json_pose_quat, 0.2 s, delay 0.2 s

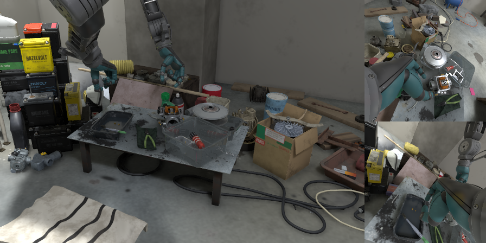R 240 26 161, 1 0 -100, 45 89 0, 5, tips 17 32 106, 18 62 108, 6 43 74, -10 40 66. L 471 122 159, -28 -70 -66, -89 -8 46, 26, tips 15 -18 124, 15 -75 125, 6 -43 74, -10 -40 66. Base. Camera 459 -1126 639, 4 89 -46, 100 -4 2
{"right": {"position": [0.240, 0.026, 0.161], "rotation": [0.003, 0.233, 0.972, 0.001], "gripper": 0.005, "thumb": [0.017, 0.032, 0.106], "index": [0.018, 0.062, 0.108], "middle": [0.006, 0.043, 0.074], "ring": [-0.010, 0.040, 0.066]}, "left": {"position": [0.471, 0.122, 0.159], "rotation": [0.396, 0.726, -0.551, 0.109], "gripper": 0.026, "thumb": [0.015, -0.018, 0.124], "index": [0.015, -0.075, 0.125], "middle": [0.006, -0.043, 0.074], "ring": [-0.010, -0.040, 0.066]}, "base": [0.000, 0.000, 0.000]}

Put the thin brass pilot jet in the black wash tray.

{"done": true}
